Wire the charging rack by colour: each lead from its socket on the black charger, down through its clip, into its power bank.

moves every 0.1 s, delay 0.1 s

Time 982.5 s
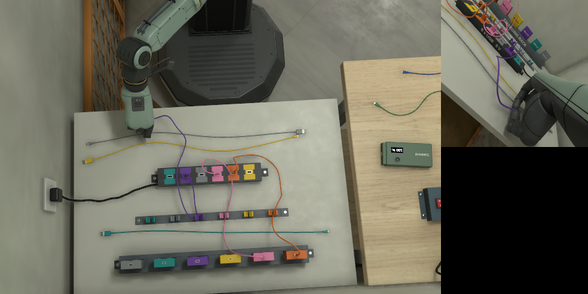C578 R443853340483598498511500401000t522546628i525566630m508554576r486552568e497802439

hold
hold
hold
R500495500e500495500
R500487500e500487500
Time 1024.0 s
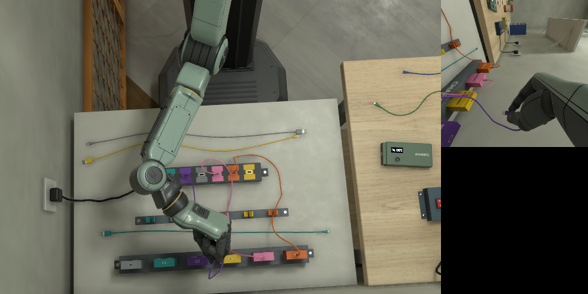C578 R498804243512558420597477498000t519547648i524565650m508554576r487551568e491781367

R498519499
R498513499
R499508500
R500504500
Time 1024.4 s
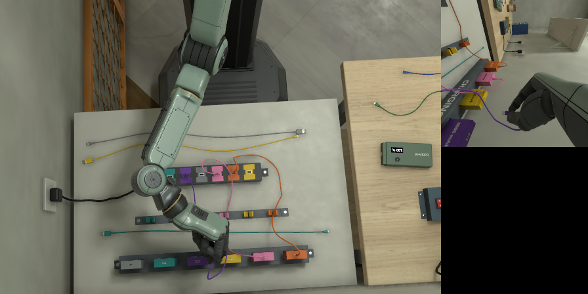C578 R497811243512558420597477498000t519547648i524565650m508554576r487551568e490781366

hold
hold
hold
R496500500
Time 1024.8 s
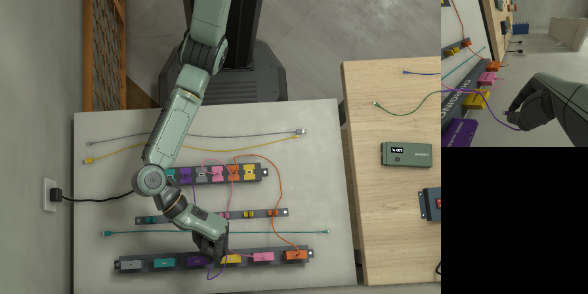C578 R497812243512559420597477498000t519547648i524565650m508554576r487551568e490781366

R491500500
R485499499
R481499499
R479501499
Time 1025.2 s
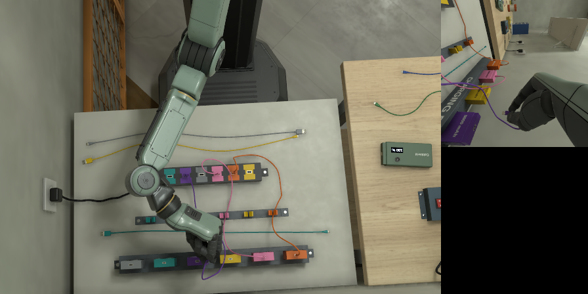C578 R489812243512558420597477498000t519547648i524565650m508554576r487551568e488779365

R480503499
R486506499
R493510500
R498513500
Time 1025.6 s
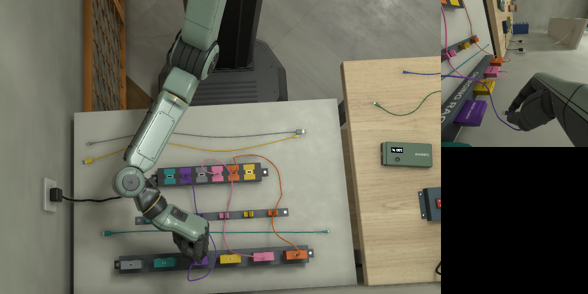C578 R484814243512558420597477498000t519547648i524565650m508554576r487551568e485778363

R501513499
R502510500
R501507500
hold
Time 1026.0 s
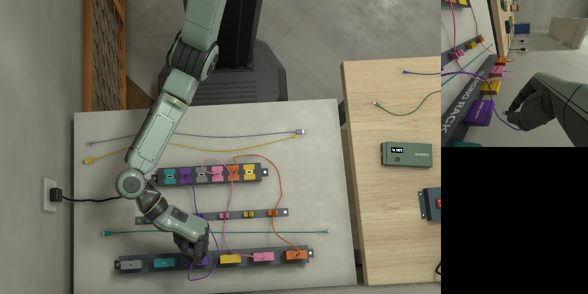C578 R484819242512559420597477498000t519547648i524565650m508554576r487551568e485778362

hold
hold
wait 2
R501503500
R501506499501499500500
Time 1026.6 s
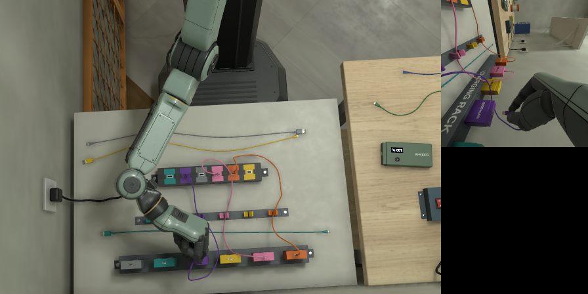C578 R485820242512559420597477498000t519547648i524565650m508554576r487551568e485778362

R501508498
R501510498501499500500
R501510499501499499500
R500506499
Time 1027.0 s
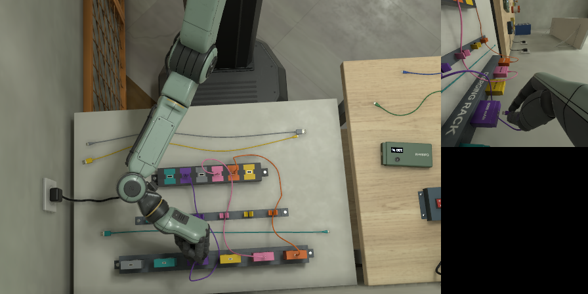C578 R485824242514560421597476499000t519547648i524565650m508554576r487551568e484776360

R500504500
R500502500
R500501500
hold
